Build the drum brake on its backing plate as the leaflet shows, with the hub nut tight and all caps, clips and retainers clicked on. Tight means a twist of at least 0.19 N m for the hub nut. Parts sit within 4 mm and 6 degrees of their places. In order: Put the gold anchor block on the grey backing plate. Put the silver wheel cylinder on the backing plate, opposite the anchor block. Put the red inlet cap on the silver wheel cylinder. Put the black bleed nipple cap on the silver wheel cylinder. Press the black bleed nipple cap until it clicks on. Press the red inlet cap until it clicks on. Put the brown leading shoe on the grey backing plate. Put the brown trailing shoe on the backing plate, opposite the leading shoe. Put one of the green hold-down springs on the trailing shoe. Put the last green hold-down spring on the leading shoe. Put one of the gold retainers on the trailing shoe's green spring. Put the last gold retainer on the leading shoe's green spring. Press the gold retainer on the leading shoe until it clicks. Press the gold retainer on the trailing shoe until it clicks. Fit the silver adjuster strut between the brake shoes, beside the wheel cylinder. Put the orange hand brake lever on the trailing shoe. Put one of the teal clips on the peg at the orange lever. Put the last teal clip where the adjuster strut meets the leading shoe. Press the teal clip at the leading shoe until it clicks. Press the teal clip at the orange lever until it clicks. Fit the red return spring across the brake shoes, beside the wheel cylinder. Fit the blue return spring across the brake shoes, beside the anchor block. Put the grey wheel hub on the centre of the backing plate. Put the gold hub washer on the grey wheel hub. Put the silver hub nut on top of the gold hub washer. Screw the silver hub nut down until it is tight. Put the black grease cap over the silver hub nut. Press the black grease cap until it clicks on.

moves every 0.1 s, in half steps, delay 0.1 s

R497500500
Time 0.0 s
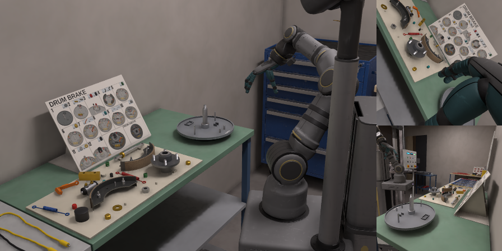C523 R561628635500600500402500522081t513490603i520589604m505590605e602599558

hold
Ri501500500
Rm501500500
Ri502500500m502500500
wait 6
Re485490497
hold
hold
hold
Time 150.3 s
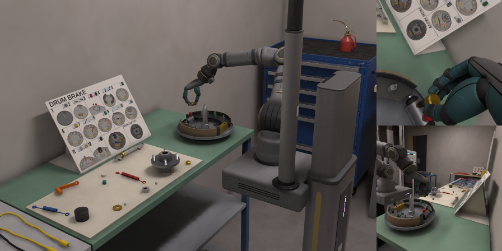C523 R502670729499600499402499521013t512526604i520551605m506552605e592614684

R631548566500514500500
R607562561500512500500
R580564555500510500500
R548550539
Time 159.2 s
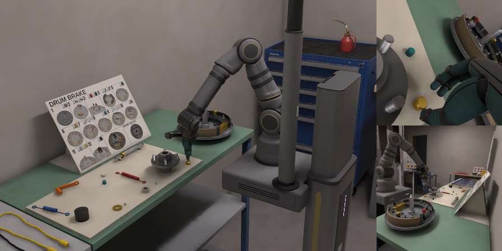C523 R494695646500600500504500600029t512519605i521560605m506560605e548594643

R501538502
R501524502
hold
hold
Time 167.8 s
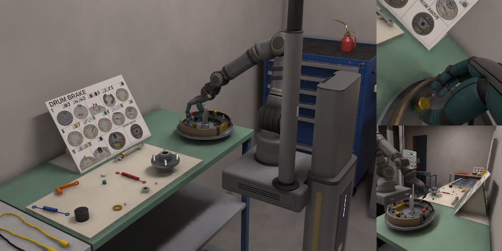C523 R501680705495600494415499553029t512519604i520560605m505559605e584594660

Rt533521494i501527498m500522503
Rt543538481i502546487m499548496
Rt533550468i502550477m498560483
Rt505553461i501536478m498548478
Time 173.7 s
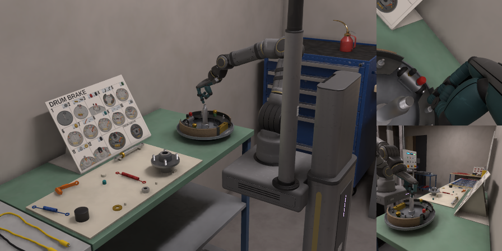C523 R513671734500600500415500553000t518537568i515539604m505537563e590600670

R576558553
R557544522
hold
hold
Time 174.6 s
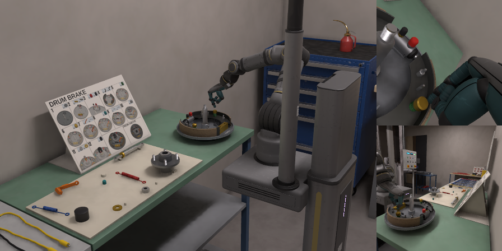C523 R525680743500600501415500553000t518537568i515540604m505537563e597608676

R497518500
R498518501
R500518500
R503516500
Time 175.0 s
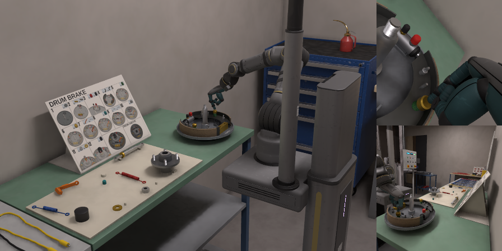C523 R525682743501600500415500553000t518537568i515540604m505537563e597608676

R503516500
R506518501i499503501
R506522501
R508524501
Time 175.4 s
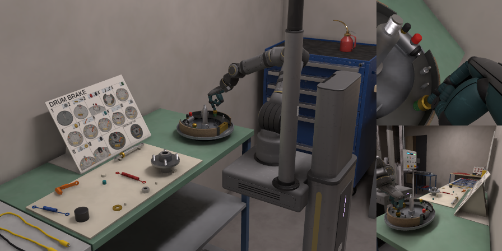C523 R525683743500600501415499553000t518537568i515539604m505537563e597609677

hold
hold
R508524501
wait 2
R504512502
R500498500i499504501
R500484500
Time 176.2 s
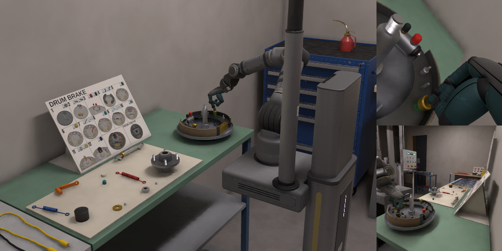C523 R525683743499600501415499553000t518537568i515539604m505537563e598609677

R500472500i499504501
R498470501i499504501
R497478500i500500501
Ri500500501
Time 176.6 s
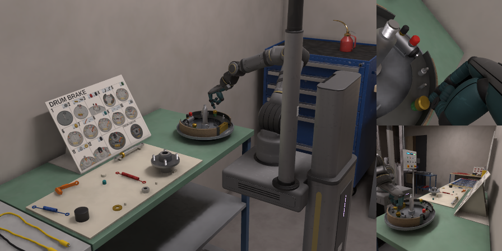C523 R525680743500600501415500553000t518537568i514543605m505537563e597608676

hold
Ri501497499
hold
hold
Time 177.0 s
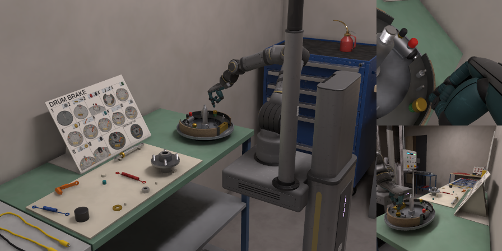C523 R525679743501600500415500553000t518537568i514542605m505537563e597607675

hold
Rt500500502i499505502
Rt499499514i499515504m500500509
Rt497484532i500532504m499510527
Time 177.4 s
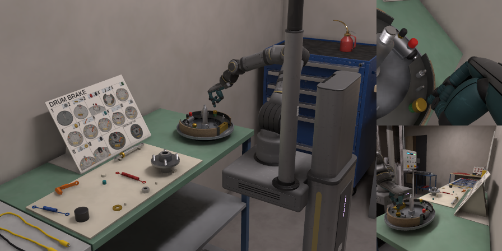C523 R525679743501600501415500553000t518537568i515540605m505537563e597607675

Rt496461535i503538502m499535540
Rt496457524i505533499m500547534
Rt498465507i505522496m501543517
Rt499482498i503514497m501526503
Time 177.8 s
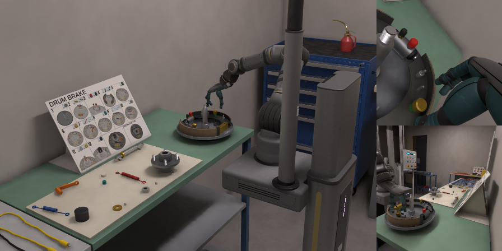C523 R525679743500600501415500553061t513501606i518579607m504571605e597607675

Rm501512499
hold
hold
R493498500i500499500m500499500
R465490504502500499500t500506501i500491501m500494500
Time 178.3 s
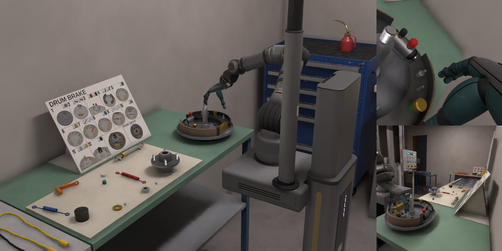C523 R525679743500600501415500553081t513490603i520589604m505589605e597607675

R431480502503500498500t500511501i500486501m500488500
R398470492505500496500t500512501i501486501m500488500
R378464475506500495500t500512500i501488500m500488500
R369466457508502497500t500511500i500489500m500488500
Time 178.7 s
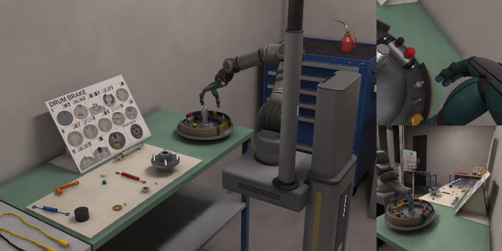C523 R518677743501600501415500553066t513499605i520576606m505579605e592606677

R366472444508502497500t500512500i500489500m500488500e409472484
R369486431508502497500t500512500i500488500m500488500e410476481
R372498422508502497500t500511500i500495500m500489500e410480478
R376508414508502497500t500509500i500495500m500495500
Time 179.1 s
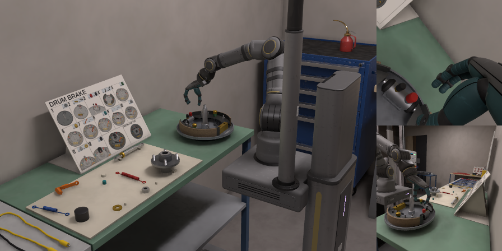C523 R498673736504600505416500554039t513512605i520563606m505566605e578602675

R383512406508502497500t500503500m500495500
R389514398506500495500t500499500m500499500
R396514391506500495500t500506498i499495499m500495499
R404514384506500495500t500502500i500499500m500499500
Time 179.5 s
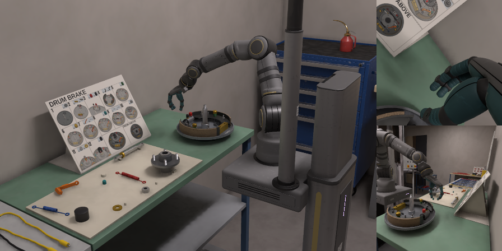C523 R480674723506599508416500555027t513519605i520558606m505559605e564599671

R412514378509502496500
R420516375509502496500e439500456
R424516371509502496500i500501500e442504461
R420516375509502496500e438516472
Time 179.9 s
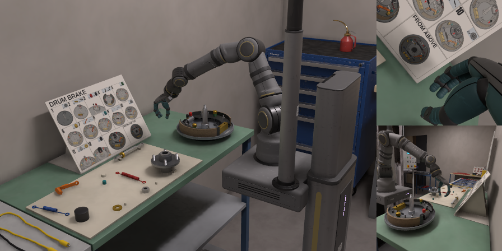C523 R466677705509599512417501555023t513521605i520557606m505557605e554598664

R413518383509502496500
R400520392509502496500
R392524399506502495500
R387526405506502495500
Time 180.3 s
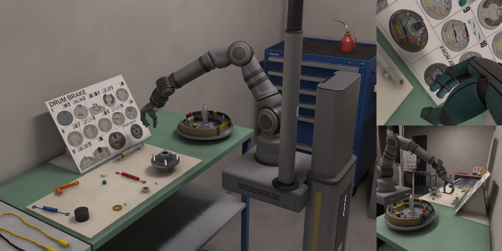C523 R454679688511598516417500556024t513521605i520557605m505557605e543602660

R390530408506502495500
R405538422508500497500
R424542437506500498500
R452534461
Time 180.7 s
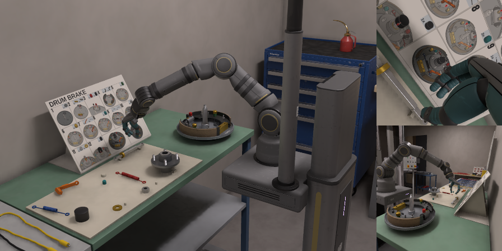C523 R437683674514597519418501557024t513521605i520557605m505557605e528612657

R474522479
hold
hold
hold
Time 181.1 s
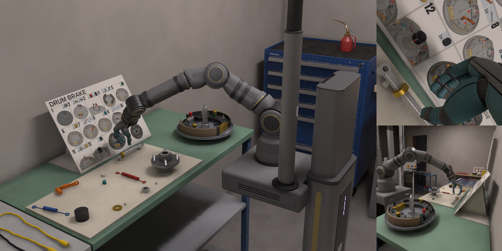C523 R431688669515597521418500557024t513521605i520557605m505557605e522618654

hold
R504518502500502500500
R505538504
R504552502
R502554503
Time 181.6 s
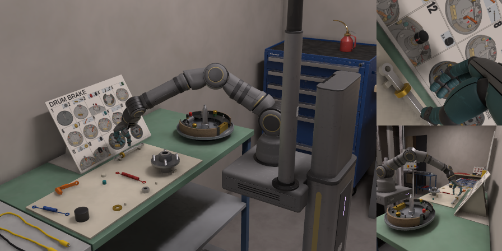C523 R431690669515597521418500557024t513521605i520557605m505557605e521619653

R501546502
R503538500
R503524500
hold
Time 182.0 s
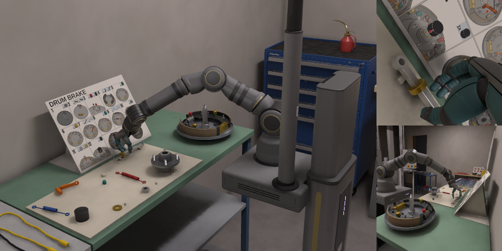C523 R431698669515597521418500558024t513521605i520557605m505557605e520622653

R501504502
hold
hold
hold
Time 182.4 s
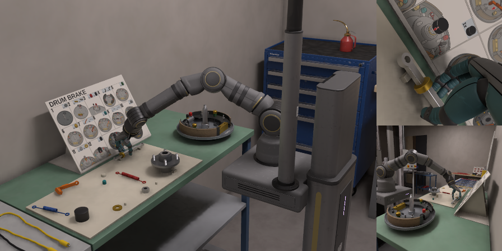C523 R431699669515597521418500557024t513521605i520557605m505557605e519622653

Rt500506500i500495500m500495500
hold
Rt500506500i500494500m500495500
Rt500506500i500494500m500495500
Rt500505500i500494500m500495500
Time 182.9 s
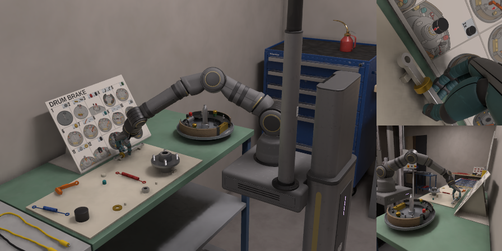C523 R431699669515597521418500557013t513527605i520552606m505552605e519622653

Rt500505500i500494500m500495500
Rt500502500i500499500m500494500
Rt500506498i499497499m500498499
Rt501513495i499494497m500496497
Rt502519492i498491496m499493495
